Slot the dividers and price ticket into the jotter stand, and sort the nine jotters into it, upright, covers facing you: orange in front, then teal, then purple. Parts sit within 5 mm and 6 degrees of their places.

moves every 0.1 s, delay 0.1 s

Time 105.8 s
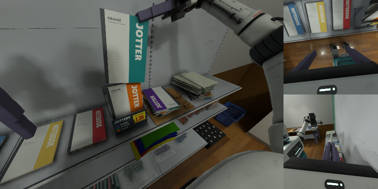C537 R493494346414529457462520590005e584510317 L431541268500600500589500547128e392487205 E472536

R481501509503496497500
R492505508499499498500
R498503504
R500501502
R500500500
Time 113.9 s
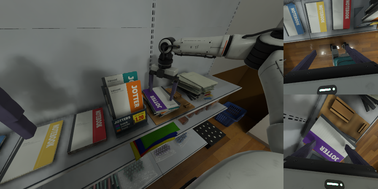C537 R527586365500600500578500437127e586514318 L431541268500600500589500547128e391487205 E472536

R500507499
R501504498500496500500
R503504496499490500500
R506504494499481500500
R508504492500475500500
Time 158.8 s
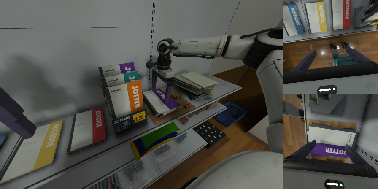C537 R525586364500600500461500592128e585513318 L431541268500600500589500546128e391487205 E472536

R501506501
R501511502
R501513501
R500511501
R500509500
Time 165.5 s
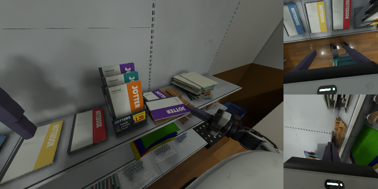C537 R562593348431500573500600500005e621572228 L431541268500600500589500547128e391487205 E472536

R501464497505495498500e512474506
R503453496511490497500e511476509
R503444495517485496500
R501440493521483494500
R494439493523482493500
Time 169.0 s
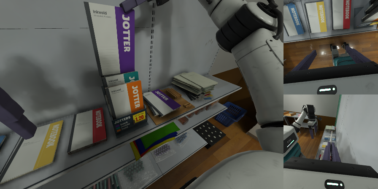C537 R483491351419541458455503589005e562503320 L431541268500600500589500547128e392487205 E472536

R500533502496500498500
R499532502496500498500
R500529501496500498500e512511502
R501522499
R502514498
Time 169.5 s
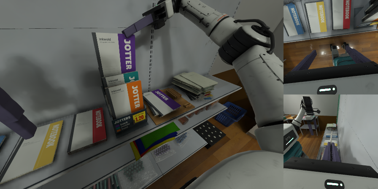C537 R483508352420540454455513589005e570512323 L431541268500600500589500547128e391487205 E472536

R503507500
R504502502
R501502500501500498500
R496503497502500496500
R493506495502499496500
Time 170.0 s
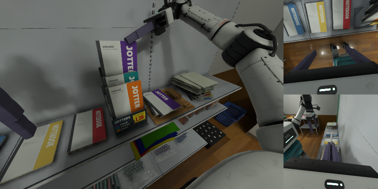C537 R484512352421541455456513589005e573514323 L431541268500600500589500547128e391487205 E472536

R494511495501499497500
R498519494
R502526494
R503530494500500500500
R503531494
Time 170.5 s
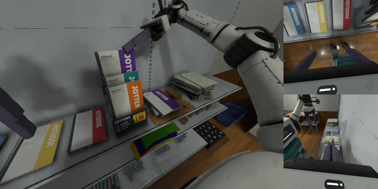C537 R482521349423545455456513589005e576516323 L431541268500600500589500546128e391487205 E472536

R502525495
R502516496
R501508498
hold
hold
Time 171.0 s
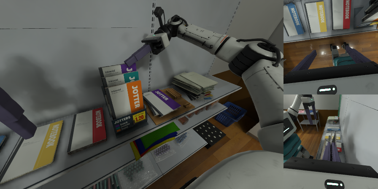C537 R483532346423546455456513589005e582522322 L431541268500600500589500547128e391487205 E472536

R501500500500500500510
R501500500500500500508
hold
R500500500
R500498500
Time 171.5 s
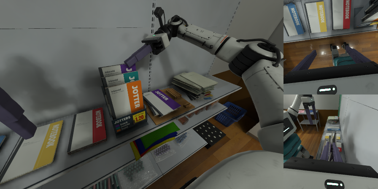C537 R483532347423546455456513589013e582522322 L431541268500600500589500547128e391487205 E472536

R503491503
R508484507501500498540
R519486514506499492540e488481499
R530495521511498486540e483475498
R538513522514497481540
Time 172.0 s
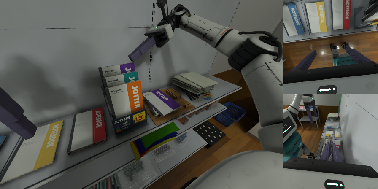C537 R489527351428554457456511589013e579518322 L431541268500600500589500546128e391487205 E472536

R540532520515496478540
R537546515515496478540
R532554510514497479540
R530557507514497480540e518503495
R529557507513497481540e516503495
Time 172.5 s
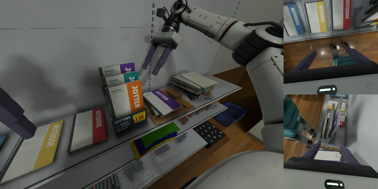C537 R508548359457586473454505588096e579513321 L431541268500600500589500546128e391487205 E472536

R528556507513497482525
R527556507513497482500
R526554506512497482500
R523550504510498484500
R517539503508498489500
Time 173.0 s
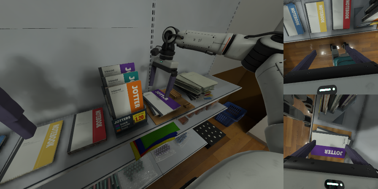C537 R523578363490599493449501586128e586516319 L431541268500600500589500547128e391487205 E472536

R510525502505498493500e501501500
R505512501503500496500
R501503500
R500500499500500500500
hold
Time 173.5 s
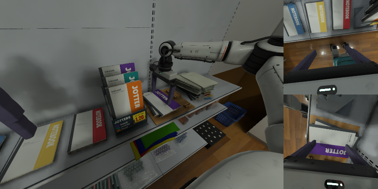C537 R527588363500600500448500586128e588518319 L431541268500600500589500547128e391487205 E472536

R500501500
R500506501
R500511501500501500500
R500512501
R500510500
R500509500
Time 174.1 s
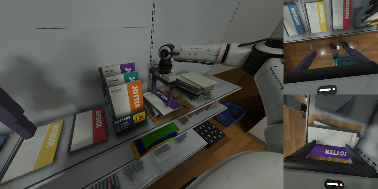C537 R527592364500600500449500586128e588519319 L431541268500600500589500547128e391487205 E472536

R500508500500501500500
R501504499500505500500
R503504497500511500500
R505504495500519500500
R506504493500526500500
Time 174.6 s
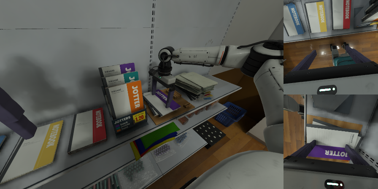C537 R528594363500600500455500589128e588520319 L431541268500600500589500547128e391487205 E472536

R507504492500529500500
R507504492500530500500
R507504492500530500500e508498495
R506504492500531500500e507497495
R506504492500531500500
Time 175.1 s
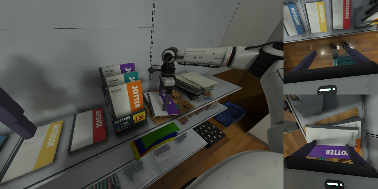C537 R531594359500600500504500600128e592520317 L431541268500600500589500547128e391487205 E472536

R506504492500530500500
R506504491500530500500
R504504490500531500500
R503504490500531500500
R503504490499531499500
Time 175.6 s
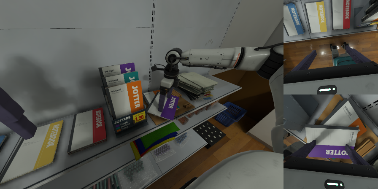C537 R533594355499600500557500582128e597520314 L431541268500600500589500547128e391487205 E472536

R503504490499530499500
R503504490500530500500
R503504490500529500500
R503504490499528500500
R503504492499522500500
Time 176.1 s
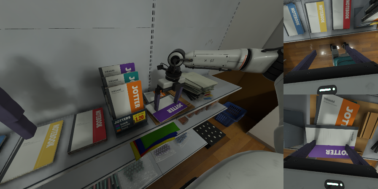C537 R534594350500600501591500540128e600521312 L431541268500600500589500547128e391487205 E472536

R502504495499514500500
R501504497499507500500
hold
hold
R503496499500502501460
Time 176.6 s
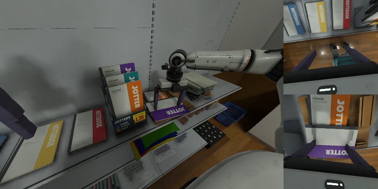C537 R535594348500600500598500519128e601521312 L431541268500600500589500547128e391487205 E472536

R506488499501503505460
R512482501504506512460
R520482501506510518460
R524484502507512522460
R525487503508512524460
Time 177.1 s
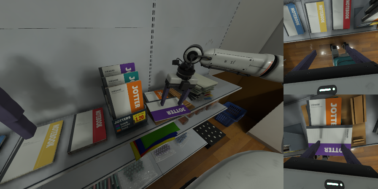C537 R540587348484598507598516510088e613529302 L431541268500600500589500547128e391487205 E472536

R524491502508512525460
R523495502507512524460
R523499502507512524472e508556444
R523502503508512524500e499556443
R523504502508512524500e490553445
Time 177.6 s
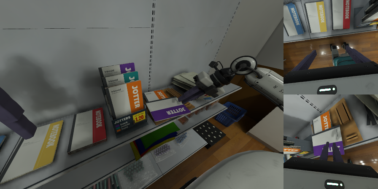C537 R553583349446579528581558494016e627560271 L431541268500600500589500547128e391487205 E472536

R522505501508512525500e482549448
R520508501507512525500e479540450
R517510501507512525500e481526452
R514511500508512524500e484513454
R510512499508511524500e496492457
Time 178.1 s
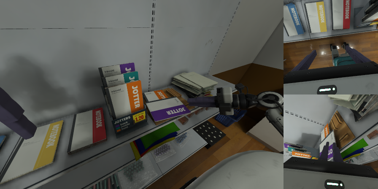C537 R564586350426541553544590491016e618583243 L431541268500600500589500547128e391487205 E472536

R507513499508511523500e506476467
R506515500506511521500e507478479
R505512500504509516500e503488490
R503508500503506510500e501495496
R500503500502503505500e501498499
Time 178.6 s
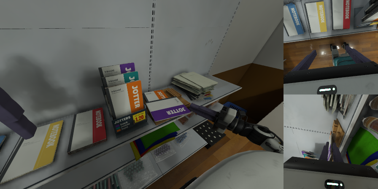C537 R568594349429504570504600498016e618576228 L431541268500600500589500546128e391487205 E472536

hold
R499499500
hold
R499500500
R494500499e502497500
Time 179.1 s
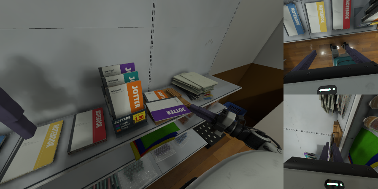C537 R568594349431500572500600500016e619576228 L431541268500600500589500547128e391487205 E472536

R487500498e504494501
R485500498e505492502
R486499498500500500484e504493502
R492500499e502496501
hold
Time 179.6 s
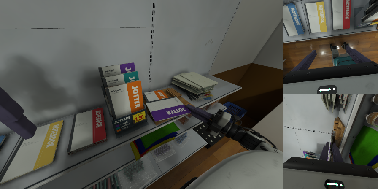C537 R562594348431500572500600500016e620573228 L431541268500600500589500546128e391487205 E472536

R500500500
hold
hold
R500498499
R500490499e505491500
R500479499501499500500e509482502
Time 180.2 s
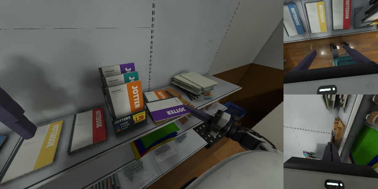C537 R562594348431500572500600500005e621573228 L431541268500600500589500547128e391487205 E472536

R501468497504496499500e512474505
R503460494509491497500e511475506
R503453490515486496500e508484509
R502448488520483495500
R497447488522481494500
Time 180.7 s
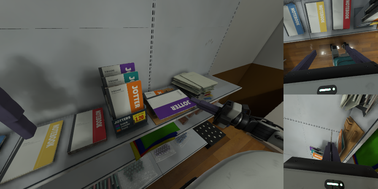C537 R563576345422496562505599513005e626560231 L431541268500600500589500546128e391487205 E472536

R491448490522481493500
R482448493522482494500
R474449496522483494500
R468452498521484494500
R465455500520484495500e500493550
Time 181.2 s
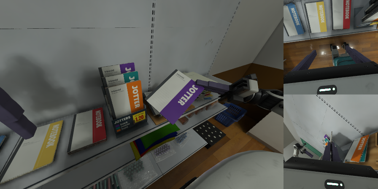C537 R556548341404489527506584553005e630556248 L431541268500600500589500547128e391487205 E472536

R462457501520485495500e497489552
R461459502519487495500e494483551
R460461502518487495500e490478551
R460461503518487495500
R460461503518487495500
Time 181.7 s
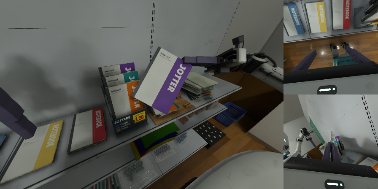C537 R535525341400497496495559581005e628548276 L431541268500600500589500547128e391487205 E472536

R460462503518488495500
R459462503517488494500
R459463503517488494500
R459464503517488495500
R458465504517488495500e449456533
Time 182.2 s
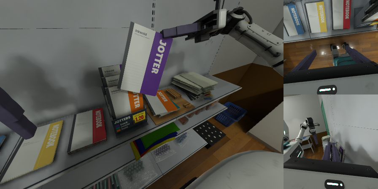C537 R513504343405515473478531593005e611528303 L431541268500600500589500547128e391487205 E472536

R458465504517488495500e441455528
R458466504517489495500e434456521
R461471505515491495500e432461513
R468478505512492496500e434468506
R479491507506495498500e452482502
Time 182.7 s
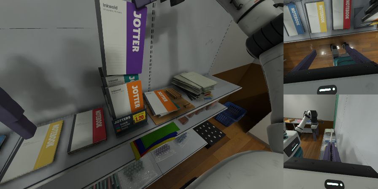C537 R491486345416536460459505591005e577504317 L431541268500600500589500547128e392487205 E472536

R488503510
R496505508
hold
hold
hold
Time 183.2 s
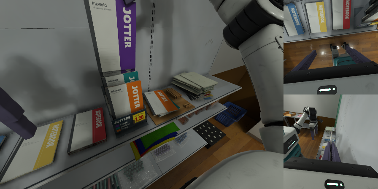C537 R485485348418540459455501589005e563500318 L431541268500600500589500546128e391487205 E472536

R500500501
hold
hold
hold
R498504503499500499500
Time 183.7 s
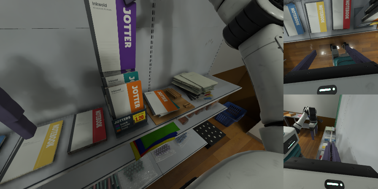C537 R485485348418540459455501589005e563500318 L431541268500600500589500547128e391487205 E472536

R497510506497500499500
R496517507496500498500
R497521506496500498500
R498525505495500498500
R498528505494500498500
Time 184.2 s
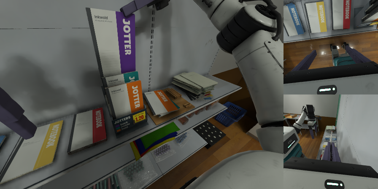C537 R483493351419540456455508589005e562503320 L431541268500600500589500547128e391487205 E472536

R498530505494500497500
R498529504495500497500
R498525503496500498500
R499521502497500498500
R501516500498500499500
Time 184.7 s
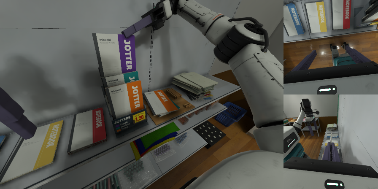C537 R482508353421539452456518588005e565511323 L431541268500600500589500547128e391487205 E472536

R501511499
R504506500
R505502502
R501501500501500498500
R496503497502499496500
